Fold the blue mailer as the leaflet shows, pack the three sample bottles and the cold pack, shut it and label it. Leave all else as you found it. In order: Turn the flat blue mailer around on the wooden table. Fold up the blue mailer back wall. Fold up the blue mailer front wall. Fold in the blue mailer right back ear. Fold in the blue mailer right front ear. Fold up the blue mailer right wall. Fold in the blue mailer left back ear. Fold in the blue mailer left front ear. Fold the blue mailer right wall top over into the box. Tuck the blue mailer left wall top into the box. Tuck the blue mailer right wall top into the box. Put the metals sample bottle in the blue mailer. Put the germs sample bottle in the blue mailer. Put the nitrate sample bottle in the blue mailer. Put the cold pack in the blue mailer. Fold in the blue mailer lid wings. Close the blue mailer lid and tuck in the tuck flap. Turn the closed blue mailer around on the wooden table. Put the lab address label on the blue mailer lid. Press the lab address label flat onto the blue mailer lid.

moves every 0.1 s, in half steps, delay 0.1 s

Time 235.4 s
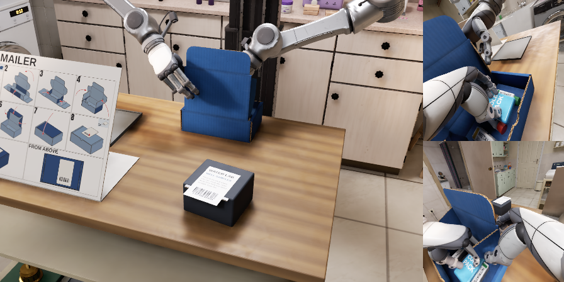C530 R496617521565576501502500400045t513519635i526580636m507580636r489543572e411550610 L513635532485599506585510552029t515472634i525427635m507427635r490457571e626562552

R507502493e507500493
Rt501503499
hold
hold
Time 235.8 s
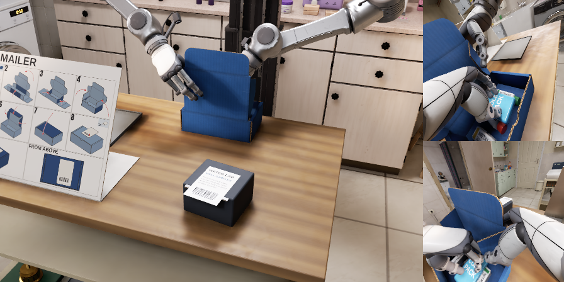C530 R496617520565576501502500400043t514520634i526580636m507580636r489543572e411550609 L513635532485599506585510552029t515472634i525427635m507427635r490457571e626562552

Rt501503500 Lt499508501
R500502500500502498500t500501500i500495500m500496500
R498502500499506494500i500493500m500495500
R496502503500510492500i500493500m500495500
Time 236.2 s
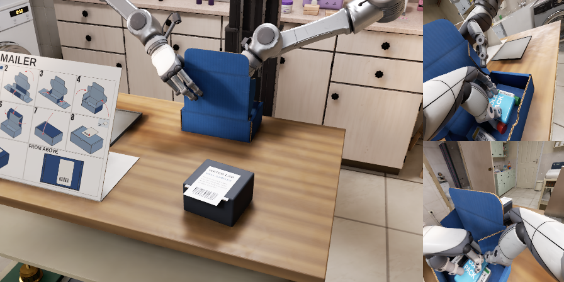C530 R496617520566575500500499400040t514520634i526576636m507576636r489543572e411552611 L513635532485599506585510552029t515472634i525427635m507427635r490457571e626562552

R495504503502510489500i500493500m500494500
R495502503500510490500i500493500m500495500
R496502503500510490500t500501500i500493500m500494500
R496504503500510490500t500501500i500498499m500494500
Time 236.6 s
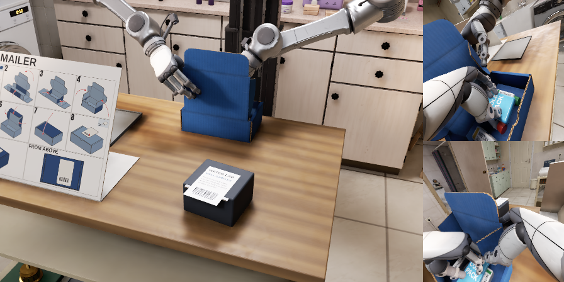C530 R495617520572570495493500400034t513519634i526569637m507570636r489543572e410559616 L513635532485599506585510552029t515472634i525427635m507427635r490457571e626562552

R496504503502510489500m500494500
R495504503502510489500m500494500
R495504503500510490500m500494500
R497502505500512490500t501511499i499496499m500496498r500500499
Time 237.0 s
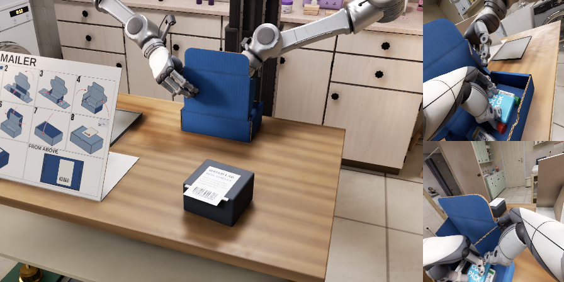C530 R494617520576564490485502401031t513519634i526568635m507564637r489543572e411566621 L513635532485599506585510552029t515472634i525427635m507427635r490457571e626562552

R497502505500512490500t502526494i498490497m499490494r500500497 Lt498509501
R496502503500510490500t504537488i498484494m499484490
R496502503500510490500t502531489i498485494m499482490r500500497
R497502505500508492500t500521492i498485494m499482491r500500497 Lt498508502
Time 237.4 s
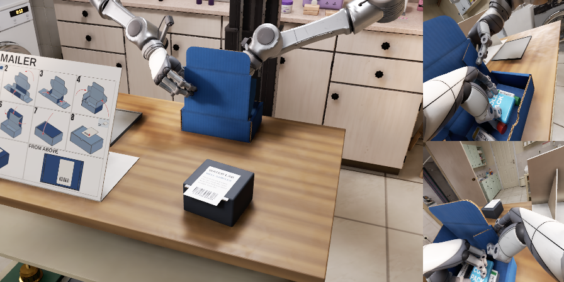C530 R494617521580558484477504403002t517541630i525558632m508559633r489543568e412574627 L513636532485599506585510552029t515472634i525427635m507427635r490457571e626562552

R497502505t499518493i498487495r500500497
Rt499520492i497487495m498482491r500500497
Rt499522491i497487495m500481490r500501497
Rt499524491i497487495m500481490r500501497
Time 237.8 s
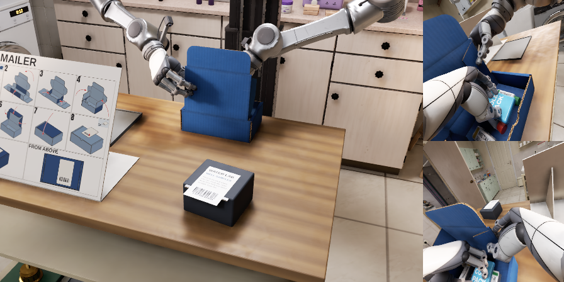C530 R493617521581556482476504403001t517538632i524555633m506556634r489544564e413575628 L513635532485599506585510552029t515472634i525427635m507427635r490457571e626562552

Rt499525490i497486495m498480490r500501497 L512494508t498513501i500496500m500496500
Rt499526490m498481490 L521452520t497517500i500492500m500493500
Rt499526489r500501498 L537424533t498513499i500490500m500490500e551450500
Rt499527488 L567434545t499505499i500490500m500489500
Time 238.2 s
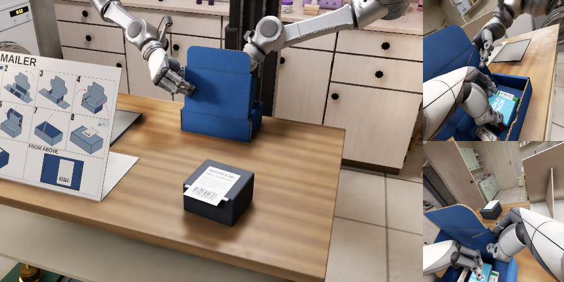C530 R493617521581556482476504403001t517537632i523554634m506555635r489545561e412575628 L517626536484599506585510552052t512487635i525419635m507419635r490457571e632557552

Rt498527489r500502499 L591456536505496503500t500503499i500490500m500489500
Rt498527489 L605470515509486506500t499504499i500489500m500490500
Rt497527489m499482489 L608480490516478509500t499508500i500489500m500490500
Rt497527488 L608486469521470512500t498510500i500489500m500490500
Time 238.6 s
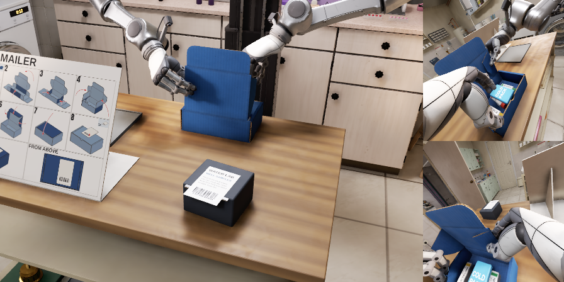C530 R493617521581556482476504403001t516537633i523554634m506554635r489547560e412575628 L538618539479597510579511561072t511493634i525405635m507405635r490457571e653549562

Rt497527489 L605488454524466516500t498510500i500490500m500489500e572452550
Rt496527489 L595490446526466515500t498510500i500490500m500489500
Rt496527489 L559488431521468514500t499508500i500492500m500489500
Rt495527488i499488494 L506486413515476511500i500495500
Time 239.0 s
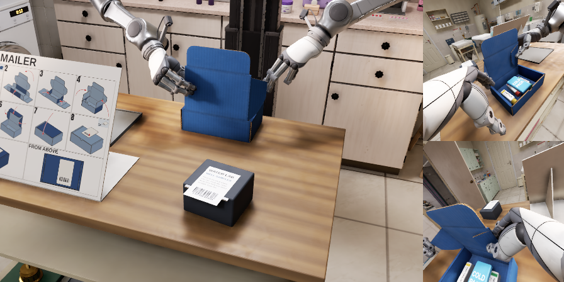C530 R493617521581557482476504403001t516537633i523554634m506554635r489547560e412575628 L556615527465591520560506580100t509507634i525391635m507391635r490457571e665540570

Rt495527488 L467486401512482508500m500498500
Rt495527489 L451486400511482506500
Rt494527488i497491495 L433488424507486505500
Rt494527488 L411494465502492502500
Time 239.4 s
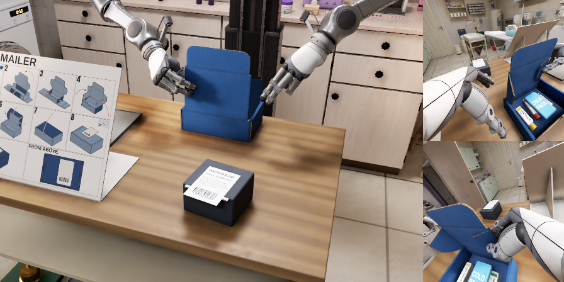C530 R493617521581556482476504403001t516537633i525553633m506554634r489547560e412575628 L546612507457587523549501587103t509508634i525389635m507389635r490457571e653539559

Rt494527488 L413498496500496498500e442536467
Rt493527488i498489495 L442500508497496496500e464528483
Rt493527489 L468502513497496496500e480524494
Rt492527489 L478500511498496498500e485520497
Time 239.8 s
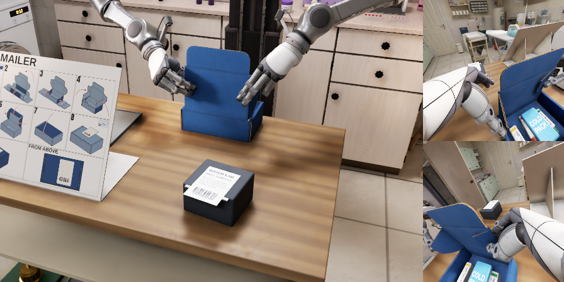C530 R493617521581557482476504403001t516537632i526554633m506554635r489547560e412575628 L533612506458588522547501589103t509508634i525389635m507389635r490457571e644545554

R504504509498500502500t492527489i497491496 L484504511496498499500
R508506519491500504500t492527488 L495510515494500501500
R509508525485500505500t492527489 L502514520
R510512527483500506500t491527488 L504518522496500503500
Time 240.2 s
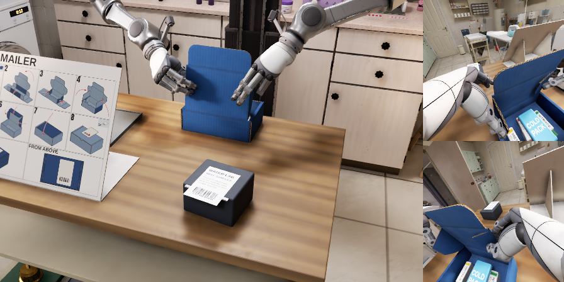C530 R494617523579558478475497403001t516537632i525554634m506554635r489547560e414580633 L531613509457588519546503589103t509508634i525389635m507389635r490457571e644549556

R509514525485500505500t491527488i497490495 L504520518495500503500
R509518523485500505500t491526488 L503522516495500503500
R509520523485500505500t491526488m498482488 L503522516495500503500
R509524523487500505500t491527488 L503524516
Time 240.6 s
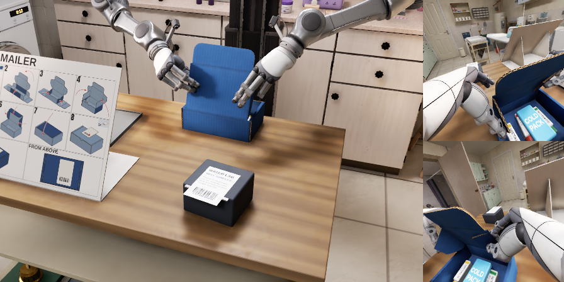C530 R496618527576558471476484404002t516537632i524553633m507555635r489547560e419590642 L532617512455588515546508589103t509508634i525389635m507389635r490457571e646556560

R508526521486500503500t491527489 L503526516496500503500
R506528521486500503500t491527488m497482489 L503526514495500503500
R506530519487500505500t503531487i498489495m497484491 L505526513495500503500
R506534517487500505500t503531487m497483491 L504528511495500503500
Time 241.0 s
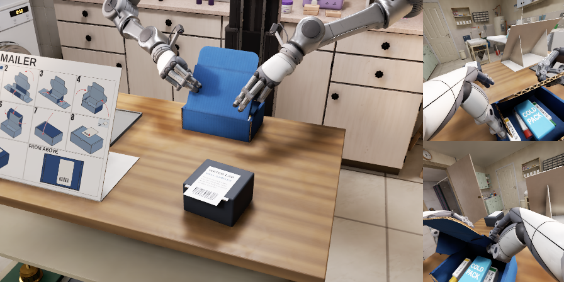C530 R497620531574556464477471407002t516536633i524552633m508557634r489547560e426599650 L533623515454588513546512588103t509508634i525389635m507389635r490457571e647563564

R505532513491500504500t503531487 L515510503497500496500
Rt503531486 L535476491500502488500
R500522500t503532486 L534442485501504477500e511392455
Rt503532486 L511418492502506463500
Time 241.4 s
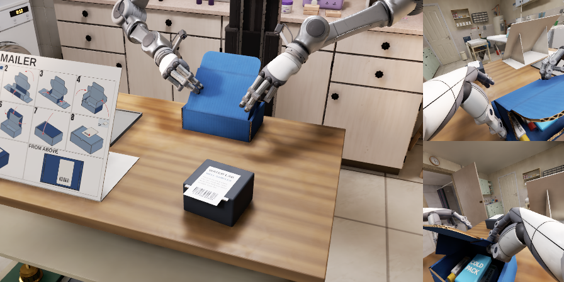C530 R497622533573555460477465409003t516535633i524551633m508558635r489547560e430603654 L538618514461591512548509587103t509508634i525389635m507389635r490457571e650554562

Rt503532486 L479416508503508454500
Rt503532486 L447436531503510454500
Rt503532486 L427456550501510455500
Rt503532486 L416468556501510457500e370452435
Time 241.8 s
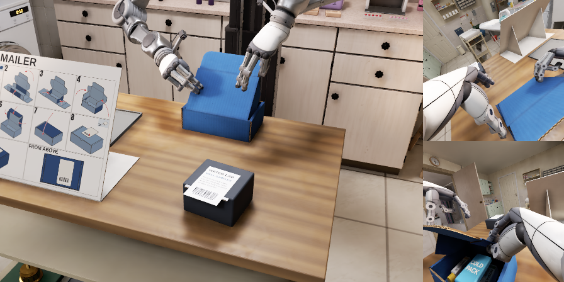C530 R497622533573555460477465409003t516535633i524551633m508558635r489547560e430603654 L530604520493599514553492584103t509508634i525389635m507389635r490457571e634535547

Rt503532486 L414488557501508467500e371472449
Rt503532486 L418518556502504481500e387504468
Rt503532486 L441534549500502492500
Rt503532486 L476532534
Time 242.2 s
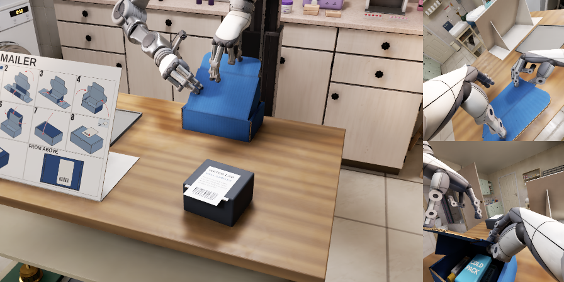C530 R497622533573555460477465409004t516535633i524551632m508558635r489547560e430603654 L515606532510598514554483582103t509508634i525389635m507389635r490457571e612534539

Rt504533486 L501530524500500500500
Rt504532486m497479489 L508530521
Rt504533486i498492496 L508532517t500501500
Rt504533486 L505536513
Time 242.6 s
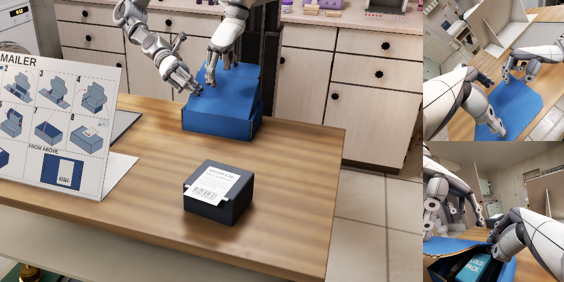C530 R497623533573555460477465409005t516534633i524550632m508560636r489547560e431604655 L515611536510598515554482582102t509507634i525389635m507389635r490457571e611539540

Rt504533485i498493496 L504538509
Rt504534485m497478488 L503538504
Rt504534486 L505532503t500501500
Rt504534486i499494497
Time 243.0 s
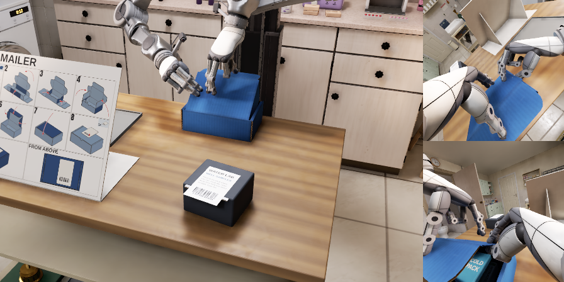C530 R497624533573555460477464410005t516534633i523550632m508560636r489547560e432604655 L515618537511598515554481582104t509510633i525389635m507389635r490457571e611543541

Rt504534486 L502510502
Rt504534486 Lt500498501
Rt504534486
Rt504534486 Lt500498501
Rt504534485m497478487 L505514505496500503500t501495501i500504500m500504500
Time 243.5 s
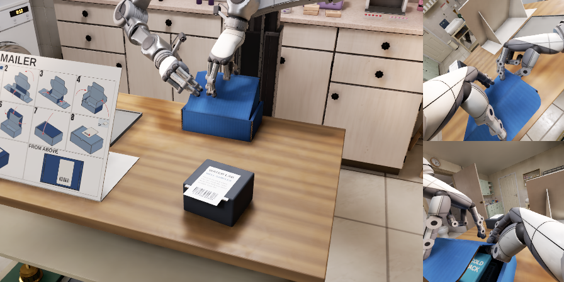C530 R497623533574555460477464410005t516534634i523550632m508560636r489547560e431604655 L515618537510598515554482582104t509511633i525389635m507389635r490457571e611544541

Rt504534485 L509530512493500506500t501492501i500508500m500507500
Rt504533485 L508534511489498508500t502489501i500509500m500510500
Rt504534485i499494497m497477487 L507524505488500509500t500498501i500510500m500510500e517526511
Rt504534486 L506522501488500509500t500490502i500504501m500503500
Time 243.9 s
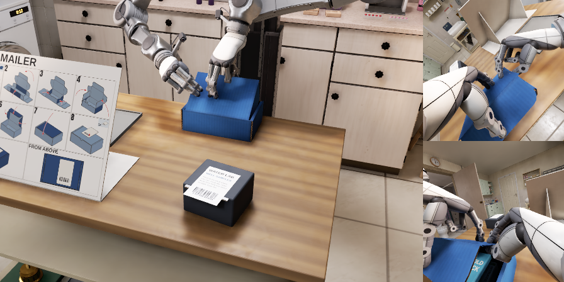C530 R497624533573555460477464410005t516534633i523550632m508560636r489547560e432604655 L516621538506599509554489583096t509507633i525395635m507395635r490457571e613549543

Rt504534485 L506520499489500506500t500491502r500499498
Rt504534485i499495497m497477487 L508520498491500506500t500490502
Rt504533486 L505520497491500506500t500494501i499504501m499502500r500499498
Rt504533486 L505518495493500506500t499496500
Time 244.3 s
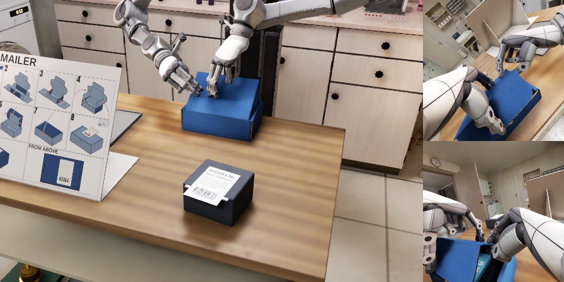C530 R497623533573555460477464410005t516534633i523550632m508560636r489547560e431604655 L516623537500600500555499584091t510503634i526395635m507397635r490456569e616553545

Rt503533486 L505514495493500504500t499497500
R502508500t503533486 L505514497495498503500t499497500i500504501m500499500
R502510502504500501500t503533486m497476486 L504514499t498497501m500499501r500500499
R502512502502500502500t503533486 L504514499498500500500t498497501
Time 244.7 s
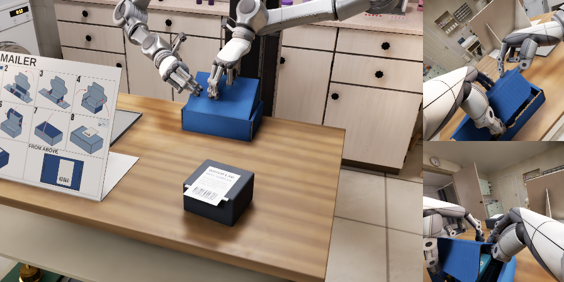C530 R497623533573555460477464409005t516534633i523550632m508560636r489547560e432604655 L516624536497600495554506584090t510503634i526396635m506398635r490456568e618556547

R503512504t503533486 L504514501496500501500t498496501
R502512502504500501500t503533486i499495498 Lt498496500
R502512502t503532486m497476486 Lt498496500
Rt503533486 Lt498497500
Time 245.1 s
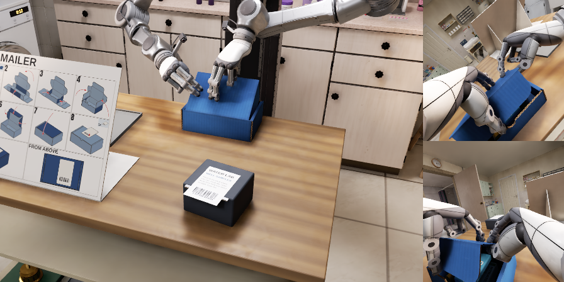C530 R497624533573554458477462410005t516535633i524551632m508560637r489547560e433605656 L516625536496600493554508584090t510503634i526396636m507397636r490456568e618557547

Rt503532486 Lt498497501
Rt503532486 Lt498496501
Rt503532486 L502510498505500497500t498496501
Rt503532486 L498512492512500491500t498496500
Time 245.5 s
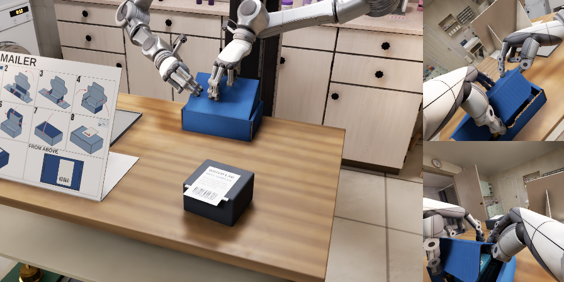C530 R497624533573554458477462410005t516535633i524550632m508560636r489547560e433605656 L516625536496600493554508584091t510503635i526396636m506397636r490456568e618557547

Rt503532486 L494512489518500488500t498496500
Rt503532486 L494512489518500488500t498495500e474470483
Rt503532486 L496512493514500491500t498494501
Rt503532486 Lt498493501
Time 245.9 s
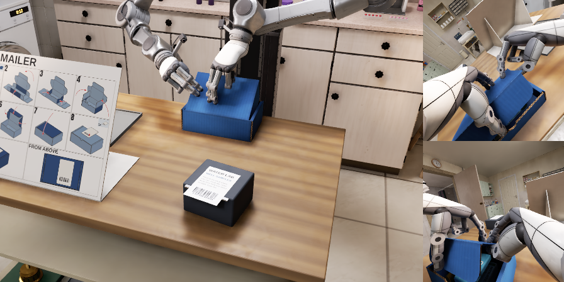C530 R497624533573554458477462410005t516535633i524551632m508560637r489547560e433605656 L515625534502600503554496584094t509506634i525396635m506396636r490456568e614552544

Rt503532486m496475485 Lt498493501i501503501
Rt503532486 Lt498493501
Rt503532486 Lt498493501
Rt503532486 Lt498494501
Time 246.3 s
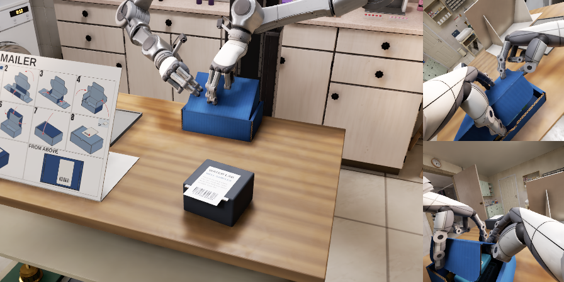C530 R497624533573555458477462410005t516535633i524551632m509560636r489547560e433605656 L515625534502600504554496584094t509505634i525395636m506396636r490456568e614552544

R502512502504500501500t503532486 L500516500t497494501
R503514504502500502500t503532486m496474484 L498518500502500498500t497494501
R503516505500498502500t503532486 L500518502498502500500t497493501
R503516505500498502500t503532487m496475485 L501518506495502503500t497492501
R503518505502500502500t503532487 L503520505495500503500t497492501
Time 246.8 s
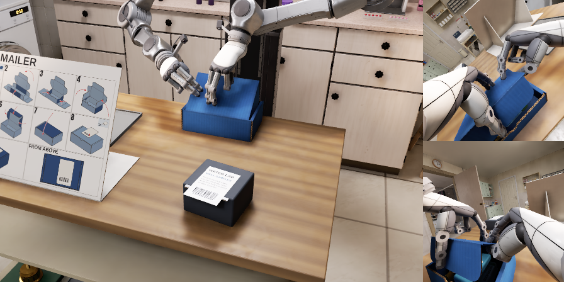C530 R497624534572554457478459412005t516535633i524551632m508561637r489547560e435606658 L515626534500600500554500584094t509506634i525396636m506397636r490456568e614554545

R503518505502500502500t503532486 L504520507495500503500t497493501
R503518504502500502500t503531486m496474484 L504520507495502503500t497494501
R503518504502500502500t503531486 L503520505495502503500t497494501
Rt503531486 L501518504496500503500t496494500m501502500
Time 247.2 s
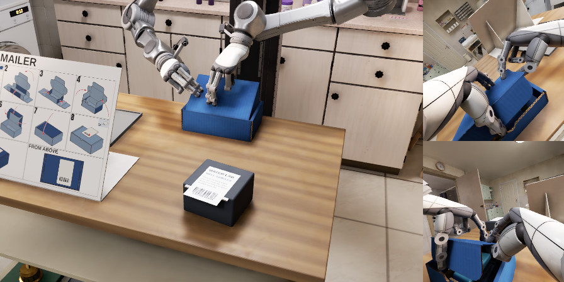C530 R498625534571553454477456413005t516535633i524551632m509561636r489547560e439609660 L515628534496600494554507584093t509505634i525395636m506396636r490456568e616559547

Rt503531486 L501514504t496495500
R502514500t503531486 Lt496495500
Rt503531486 Lt496495500
Rt503531487i499495498 L500512502t496495500
R502516502506498501500t503531487m496473484 L501516504500502500500t496495500
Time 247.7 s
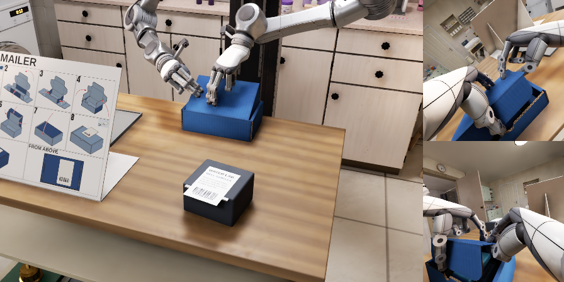C530 R498626534571553454477455414005t516535633i524551632m509562636r489547560e439609660 L515628534495600492553510584093t510504634i525395636m507396636r490456568e617560548

R503518504505498503500t503531487 L501518506496500503500t496495501
R503520504505500503500t503531487 L501520506495500503500t496495501
R502520502504500501500t503531487 L501520506495502503500t496495501
R502520502t503531487 Lt496494500
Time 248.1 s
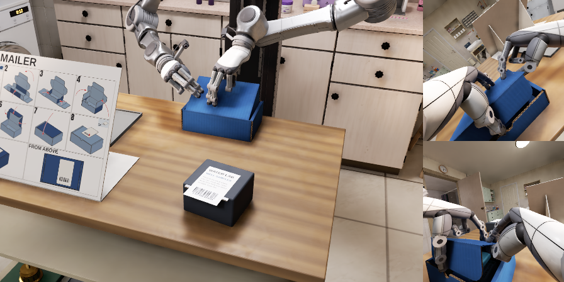C530 R498626535571552452478452415005t516535633i524551633m509562636r489547560e442610662 L515629535492599487552516584094t510505634i525395636m507396636r490456568e618563550

Rt503531487 Lt500493501i500503501
Rt503531487
Rt503531487
Rt503527490i499496498m496476487
R502514500t501512496i500498499m498489495
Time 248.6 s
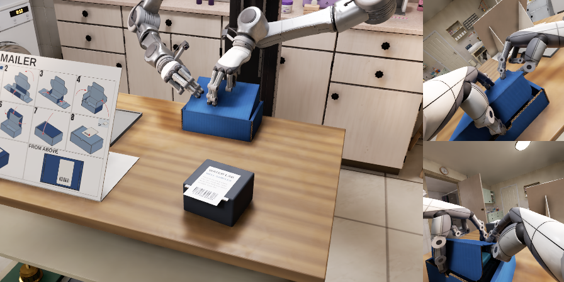C530 R498626535571551452478451415005t516535633i524551633m509562636r489547560e442611662 L515629535491599486553516583093t510504634i524394636m507395635r490456568e618563550

R500510502t500499500i500501500m499500500 Lt500494501
R496504503m499500500 Lt499494501
R489500506t500499500m500501500 Lt499494501i501504500
R471496516i500500499 Lt499494501m500502500
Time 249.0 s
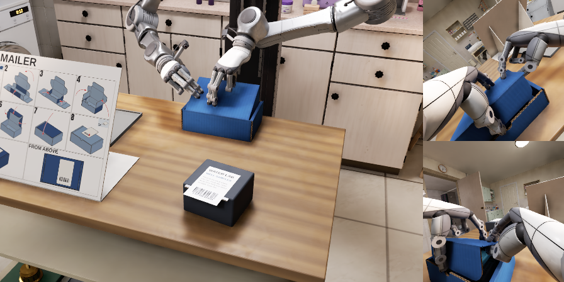C530 R497626536571553454478454414011t516532634i524554633m509565637r489547560e439609662 L515629535491599487553516583093t510504634i524395636m507396635r490456568e618563550

R452494524t500500499i500501499m500501499 Lt499494501
R440494527t499496500i501509501m499506499r500499502 Lt499493501i501503501
R442494524t499496500i501514502m499507499r500498506 Lt499493501
R468472505502500502500t500498500i501512502m499504499r500497507 Lt499493501
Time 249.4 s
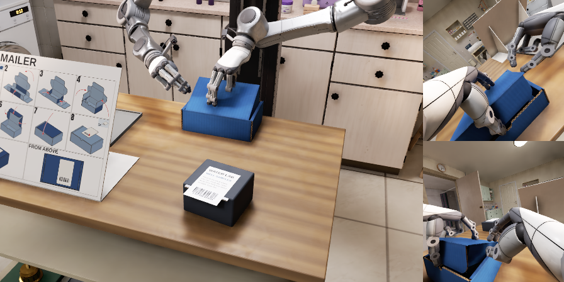C530 R485625541571554454478455413020t515529634i525562634m508569636r489546563e430604668 L515629535492599487553516583093t510504634i525395636m507396635r490456568e618563550

R500442482505498503500t500501501i500507502m499501500r500498507 Lt499494501
R525446474517498511500t500503501i500503501r500499505e423432426 Lt499494501
R539472480533498520500i500502500m499499500e407398395 Lt499494501
R542490487542496526500e417378374 Lt499494501
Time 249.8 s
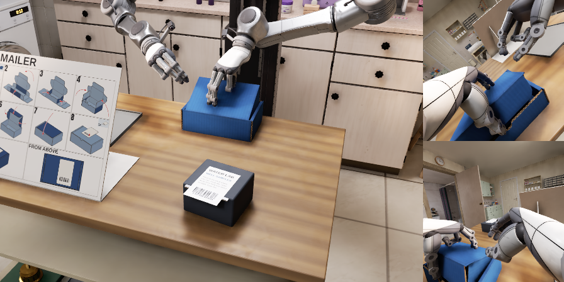C530 R489615537567565463482465408023t515531635i525569635m507570636r489543570e415590653 L515629535492599487553516584093t510504634i525395636m507396635r490456568e618563550

R543500493545496528500r500500501e444376367 Lt499494501
R541516502538498525500 Lt499493501
R540530508529496521500 Lt499493501
R531530510517496513500 Lt499493501
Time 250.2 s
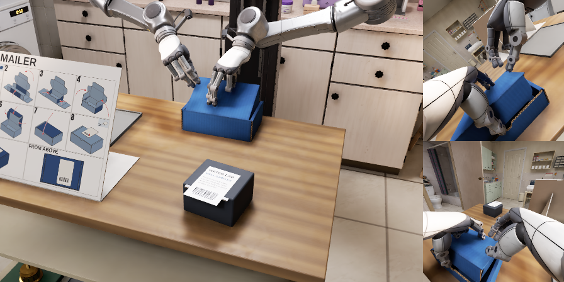C530 R497619538554582484488489401022t515532634i525570635m507570635r489543571e409572631 L515629535492599487553516583093t510504634i525395636m507396635r490456568e618563550

R514522509507498505500 Lt499494501
R506520509 Lt499493501i501504500m500502500
R504522509t499497500 Lt500492501m500503500
R504516507 Lt500490501i500504500m500503500
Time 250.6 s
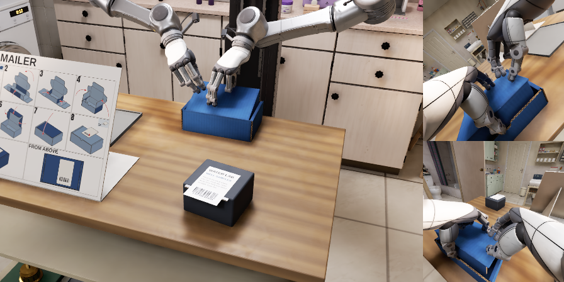C530 R499623539553584488489493401018t516535634i525570635m507570635r489543571e410573630 L515630536492599488553514584089t510503634i525398636m507398635r490456568e618563550

R503510504t499494501 Lt500489501i500505501m500504500r500500499
Rt499493502 Lt500487501i500505501m500505500
Rt498492502 Lt500486501i500506500
Rt498491502 Lt500485501i500506500m500506500r500500499
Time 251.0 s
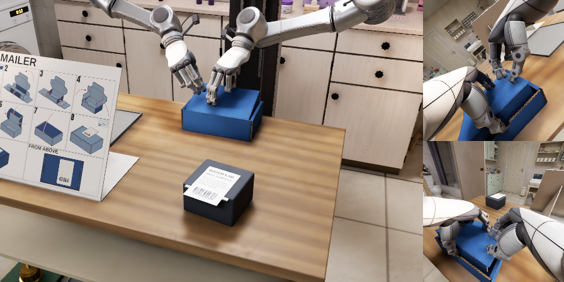C530 R499624540553584488489493401018t516536633i525570635m507570635r489543571e410574630 L514630536492599488553515584086t510501634i525400636m507399635r490456567e618563550

Rt498490502 Lt500484501
Rt498489502 Lt500483501i500505501m500506500
Lt500482501i500506501m500507500r499500499
Rt498490502 Lt501480500i499508500m500509500
